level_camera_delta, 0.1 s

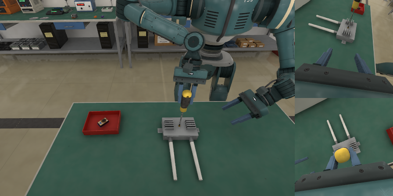R 139 395 404, -8 92 -39, -99 -1 17, 33. L 342 488 409, -78 62 -6, -8 0 100, 70. Base. Camera 591, -1 69 73, 100 1 0

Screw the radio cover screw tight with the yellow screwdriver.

R501503497500553500467 L500500500500500500500 B500500500
